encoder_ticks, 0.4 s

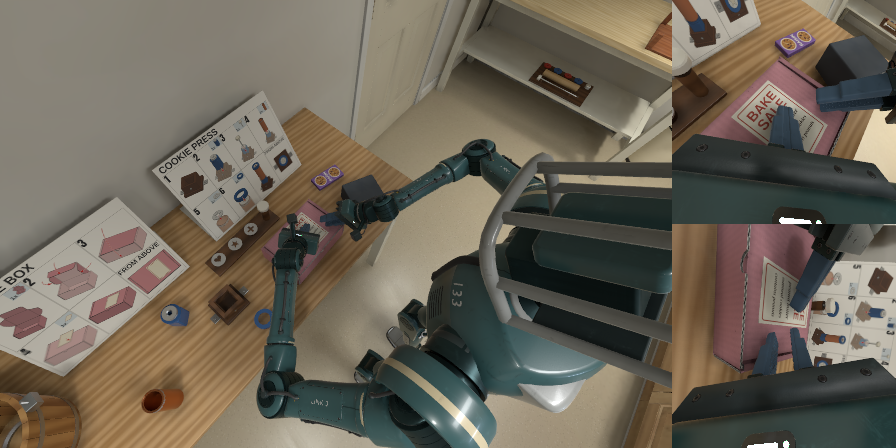R joints 58 37 -92 107 12 -42 -27, 503 -31 99, 65 46 -61, 49 36 80, 19. L joints 41 32 -60 91 63 -40 -15, 532 30 95, 40 -66 -64, -85 -53 1, 0. Torso joints 482. Base. Camera 191 314 1002, 28 -35 -89, -72 -69 5
2709,2472,1002,3260,2190,1573,1741,19,2520,2414,1364,3085,2769,1588,1873,0,482,0,0,2048

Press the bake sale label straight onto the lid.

2706,2466,998,3250,2194,1575,1741,20,2475,2443,1364,3170,2691,1580,1948,0,481,0,0,2048
